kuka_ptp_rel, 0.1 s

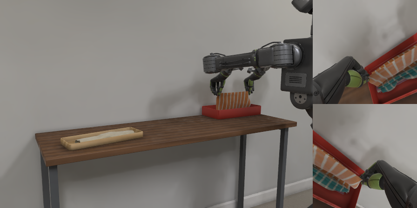R joints 105 32 -122 95 55 -55 80, 598 -162 144, 8 -9 -99, 100 -1 8, 0, tips 14 44 125, 27 49 125, 4 50 126, -13 47 122, -27 49 109. L joints 82 31 -87 94 44 -73 70, 595 99 154, 8 0 -100, -100 -2 -8, 0, tips 14 -41 125, 20 -50 125, 4 -49 126, -13 -47 122, -28 -49 109. Torso joints 405. Base. Camera -851 1285 376, 88 -45 -16, -46 -89 0

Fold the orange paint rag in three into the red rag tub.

R: PTP_REL {A1 -0.10, A2 0.05, A3 -0.04, A4 0.24, A5 -0.13, A6 -0.14, A7 0.16}
L: PTP_REL {A1 -0.21, A2 0.18, A3 0.03, A4 0.21, A5 0.03, A6 0.08, A7 0.11}
